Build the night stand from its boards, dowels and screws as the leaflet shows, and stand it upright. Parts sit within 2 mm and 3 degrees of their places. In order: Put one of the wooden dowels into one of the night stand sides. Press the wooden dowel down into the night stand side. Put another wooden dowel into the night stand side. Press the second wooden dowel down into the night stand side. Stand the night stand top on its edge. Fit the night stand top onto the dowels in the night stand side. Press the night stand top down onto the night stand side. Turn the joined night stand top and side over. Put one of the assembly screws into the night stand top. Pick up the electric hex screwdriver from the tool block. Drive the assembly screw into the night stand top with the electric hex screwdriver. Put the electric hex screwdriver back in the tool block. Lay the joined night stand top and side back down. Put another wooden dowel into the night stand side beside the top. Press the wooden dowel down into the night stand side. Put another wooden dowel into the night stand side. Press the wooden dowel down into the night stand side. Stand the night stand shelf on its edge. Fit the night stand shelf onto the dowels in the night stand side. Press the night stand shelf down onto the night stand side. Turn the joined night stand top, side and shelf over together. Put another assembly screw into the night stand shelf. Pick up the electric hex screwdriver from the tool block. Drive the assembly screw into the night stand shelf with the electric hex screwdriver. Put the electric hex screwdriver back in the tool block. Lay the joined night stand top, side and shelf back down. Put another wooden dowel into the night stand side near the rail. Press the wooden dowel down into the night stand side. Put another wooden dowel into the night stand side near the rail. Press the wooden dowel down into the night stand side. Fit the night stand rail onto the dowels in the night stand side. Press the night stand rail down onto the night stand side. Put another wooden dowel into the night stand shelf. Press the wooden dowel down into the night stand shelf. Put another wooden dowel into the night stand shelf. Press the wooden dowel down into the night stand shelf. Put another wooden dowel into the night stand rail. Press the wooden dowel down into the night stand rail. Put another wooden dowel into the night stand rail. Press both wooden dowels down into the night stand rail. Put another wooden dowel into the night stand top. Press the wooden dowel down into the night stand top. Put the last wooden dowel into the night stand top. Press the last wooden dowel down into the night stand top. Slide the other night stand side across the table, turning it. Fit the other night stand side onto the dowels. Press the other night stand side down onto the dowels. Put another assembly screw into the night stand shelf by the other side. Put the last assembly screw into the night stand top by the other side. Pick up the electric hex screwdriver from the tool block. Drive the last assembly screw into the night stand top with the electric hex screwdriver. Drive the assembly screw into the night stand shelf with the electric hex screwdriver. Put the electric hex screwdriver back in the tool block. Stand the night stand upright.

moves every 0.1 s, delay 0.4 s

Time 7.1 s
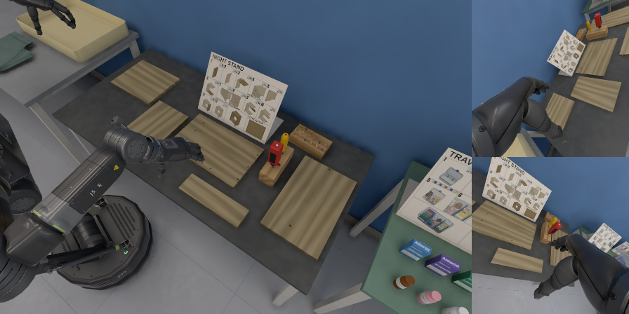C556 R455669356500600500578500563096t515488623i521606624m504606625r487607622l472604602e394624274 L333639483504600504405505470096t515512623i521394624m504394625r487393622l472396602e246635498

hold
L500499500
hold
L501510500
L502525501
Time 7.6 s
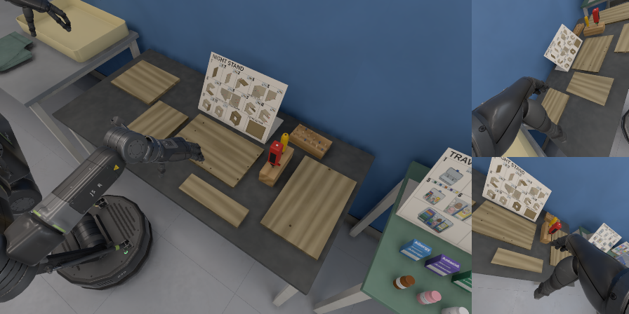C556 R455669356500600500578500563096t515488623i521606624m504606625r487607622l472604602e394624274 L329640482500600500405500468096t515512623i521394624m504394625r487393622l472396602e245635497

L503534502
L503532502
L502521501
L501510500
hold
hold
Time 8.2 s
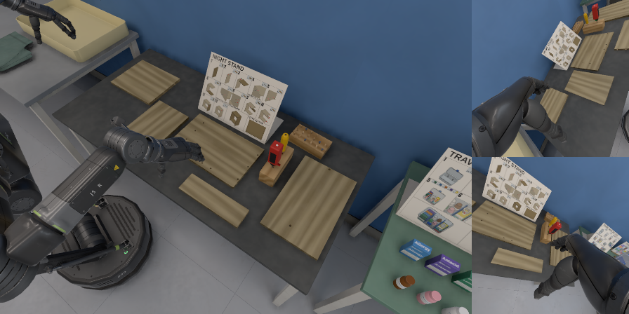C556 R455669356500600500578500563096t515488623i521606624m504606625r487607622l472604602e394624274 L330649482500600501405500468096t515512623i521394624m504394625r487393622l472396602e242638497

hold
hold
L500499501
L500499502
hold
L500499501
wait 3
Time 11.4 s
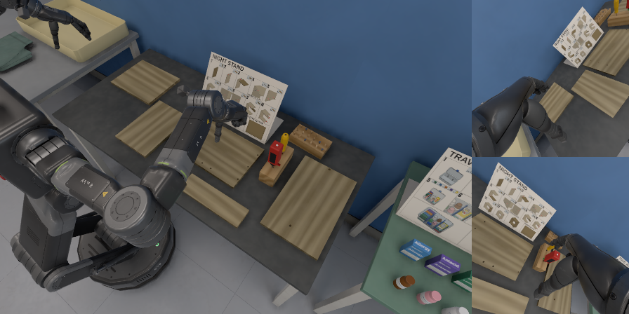C556 R495669394500600500560500580096t515488623i523606624m506606625r490540567l479539560e456624301 L343653485500600501416500445096t515512623i521394624m504394625r487393622l472396602e252640477

B545458555
B541462550
B536466545
B529471537
L497499499500500499500 B523477530
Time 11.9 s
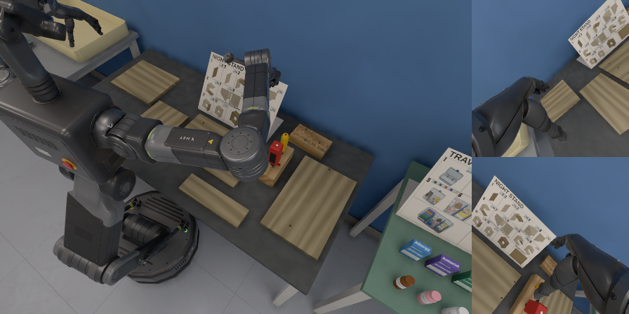C556 R522669438500600500540500592096t515488623i523606624m506606625r490540567l479539560e505624337 L353653492499600500431500427096t515512623i521394624m504394625r487393622l472396602e267640462

B517483521
B510490512
hold
L498500498
hold
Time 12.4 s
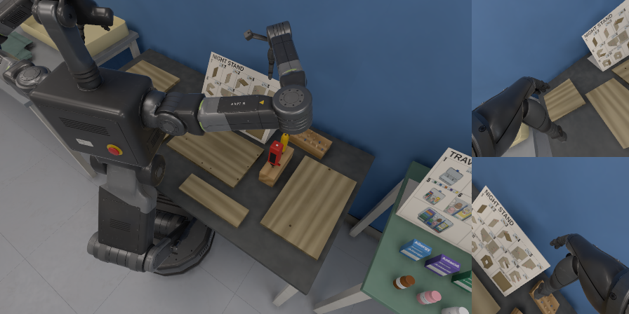C556 R534669470500600500525500597096t515488623i523606624m506606625r490540567l479539560e533624368 L359653498500600500443500418096t515512623i521394624m504394625r487393622l472396602e278640454

hold
hold
hold
hold
hold
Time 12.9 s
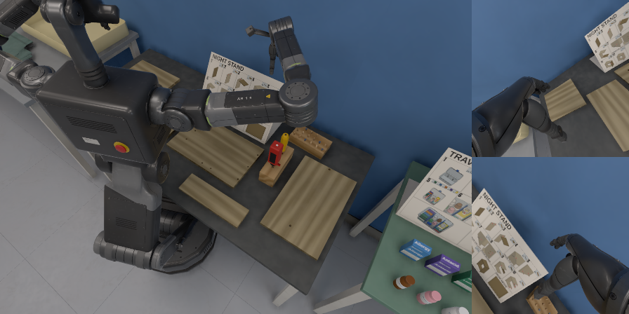C556 R535669474500600500523500597096t515488623i523606624m506606625r490540567l479539560e537624372 L359653498500600500445500416096t515512623i521394624m504394625r487393622l472396602e279640453

hold
R507508495500499500500t500504501i500493501m500496500
R515518491500498500500t500510501i500487501m500490500
R519524489499497501500t500511501i501486501m500488500e504535489
R517523491499497500500t500512500i501489500m500488500e500511491
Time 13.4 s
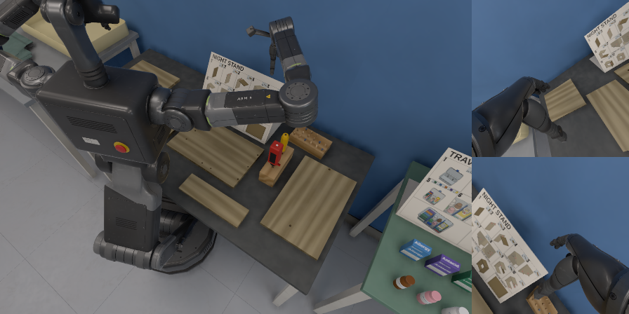C556 R535669474500600500523500597096t515488623i523606624m506606625r490540567l479539560e537624372 L360653498500600500445500417096t515512623i521394624m504394625r487393622l472396602e280640454

R516520490499497500500t500512500i500489500m500488500e496487488
R515520490t500512500i500489500m500488500
R520526486499497500500t500513500i500489500m500488500
R527534482499496500500t500512500i500488500m501488500
R534542478500496500500t500510500i500488500m501488500
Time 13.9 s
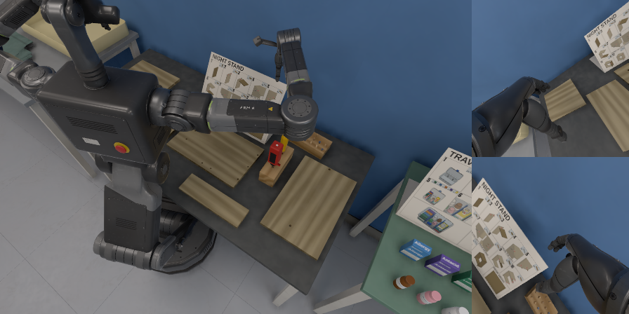C556 R542677470499600500520500598076t515500624i524590626m506594625r490540567l479539560e538635369 L360653498500600500445500417096t515512623i521394624m504394625r487393622l472396602e280640454

R536545476500496500500t500509500i500488500m500488500
R536546475500495500500t500509500i500494500m500489500
R535545475500495500500t500509500i500496500m500495500
R535545476500495500500t500504499i499495499m500497499r500500499
R534545475500495499500t502520493i498488496m499489495r500500497l500500498
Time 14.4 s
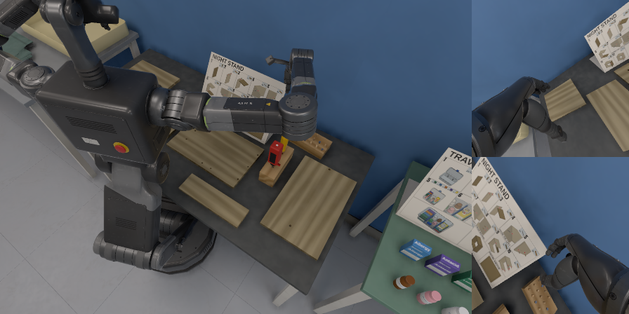C556 R553691463499600499514501599039t515519624i524571626m507574625r490540567l479539560e536629365 L359653498500600500445500417096t515512623i521394624m504394625r487393622l472396602e279640454

R533545475500495499500t500501500i500499500m500499500r500500499l500499500
R533545475500496499500t501510498i500497499m500496499r500500499l500500499
R533545476500496499500t499492503i501506502m500505503r500500501l500500501
R531544476500496499500r500500501
R527539479501496499500m500503501
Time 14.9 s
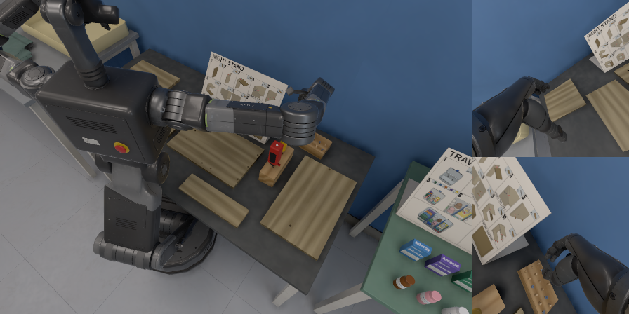C556 R570713450499600499507501600013t516532623i523559624m506562624r490540565l479539559e537635365 L360653498500600500445500417096t515512623i521394624m504394625r487393622l472396602e279640454

R522535481501496499500
R517526486i500501500
R512519490
R507511495500499499500
hold
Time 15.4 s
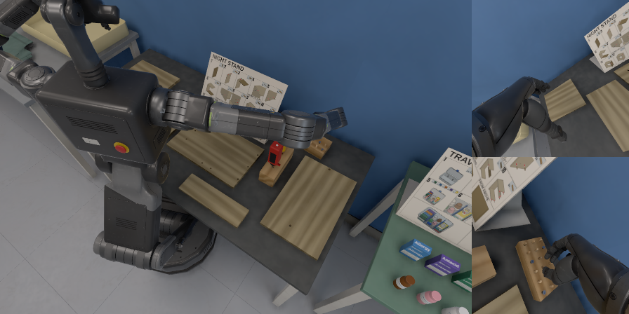C556 R585735438499600500500500600017t515531624i524562625m506563625r490540566l478539560e539648371 L360653498500600500445500417096t515512623i521394624m504394625r487393622l472396602e279640454

R500500500
hold
hold
hold
hold
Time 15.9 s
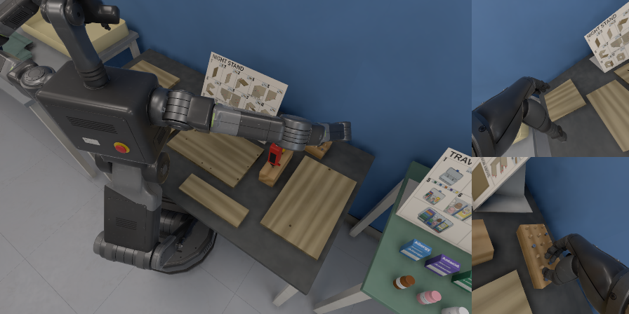C556 R591744434500600501497499600018t515530624i524563625m506563625r490540566l478539560e538657375 L360653498500600500445500417096t515512623i521394624m504394625r487393622l472396602e279640454

R499498501
hold
hold
R499498501
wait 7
R499507498t500502500i500498500m500499500
R500514497499501500500t500506499i500497499m500498499l501500499
R500517497t500501500i500498500m500499500l501500500
R500513499t500506498i500497499m500497499r500500499l500500499e497515502
R499508500t500498501i500501501m500500501r500500501l500500501e498511501
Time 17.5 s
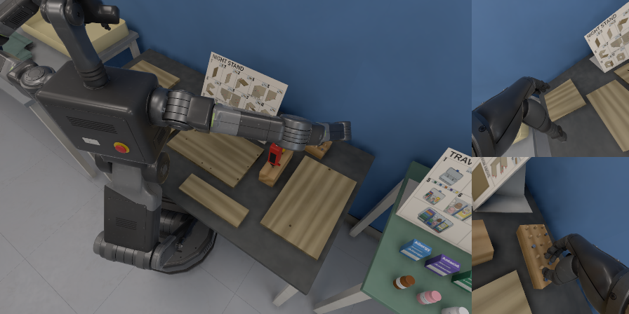C556 R591743434500600500497500600018t515530624i524563625m506563625r490540566l478539560e539656375 L360653498500600500445500417096t515512623i521394624m504394625r487393622l472396602e280640454

Rt500498501
Rr500500501
Ri500501500
hold
Rt500506500i500494500m500495500
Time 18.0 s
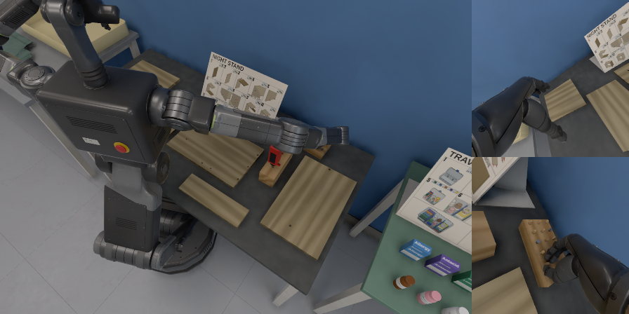C556 R591750433500600500498500600010t515535623i524560625m506560625r490540565l479539559e538662377 L360653498500600500445500417096t515512623i521394624m504394625r487393622l472396602e279640454

Ri500495500
Rt500502499i500499499m500499499
Rt500506498i500497499m500497499r500500498l500500498
Rt500508498i500496499m500496499r500500497
Rr500500497l501500497
Rt500497501i500501500m500501500r500500501l500500501
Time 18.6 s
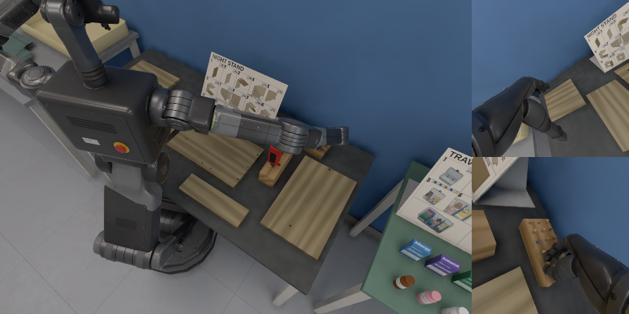C556 R591750433500600500498500600005t515537625i524557626m506557625r490540566l479539560e538662377 L360653498500600500445500417096t515512623i521394624m504394625r487393622l472396602e279640454

Rt500500499i499500499m500499499r500501501l500500501
Rt500501499i499499499r500501498l500501498
Rt501505498i499497499m500497499r500500497
Ri500497500r500500497
Rr500500497l500500498
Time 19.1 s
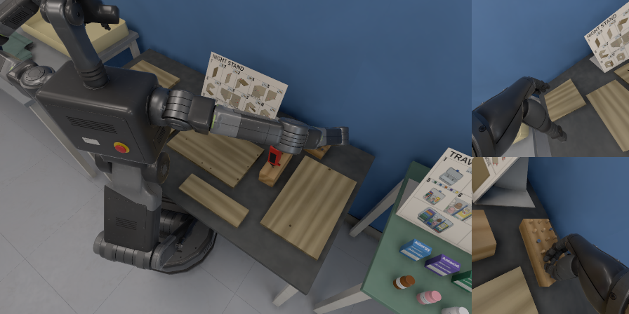C556 R591750433500600500498500600001t515540624i524556625m506556625r490540565l479539558e538662377 L360653498500600500445500417096t515512623i521394624m504394625r487393622l472396602e279640454

Rt500504499l500500498
Rr500500497l500501498
Rr499501498l500501498
hold
Rr500501499
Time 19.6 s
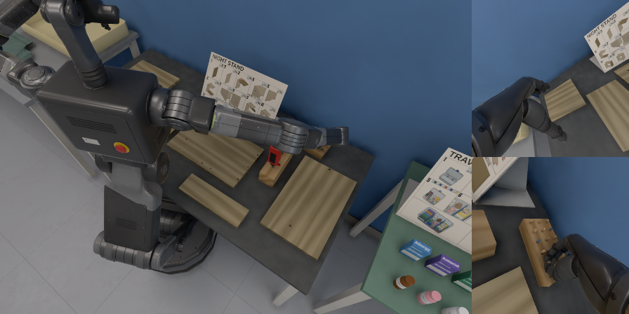C556 R591750433500600500498500600000t515540623i524555625m506554624r490540561l479540555e538662377 L360653498500600500445500417096t515512623i521394624m504394625r487393622l472396602e279640454

Rr500501499
hold
hold
hold
hold
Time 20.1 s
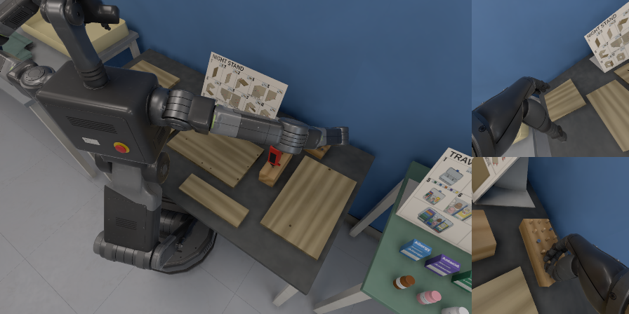C556 R591750433500600500498500600000t515541623i524555625m506554624r490541558l478541553e538662377 L360653498500600500445500417096t515512623i521394624m504394625r487393622l472396602e279640454

hold
hold
hold
hold
hold
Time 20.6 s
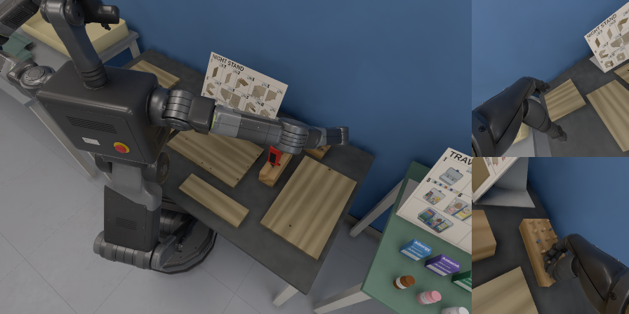C556 R591750433500600500498500600000t515541623i524555625m506554624r490542558l478541553e538662377 L360653498500600500445500417096t515512623i521394624m504394625r487393622l472396602e279640454

hold
hold
hold
hold
hold
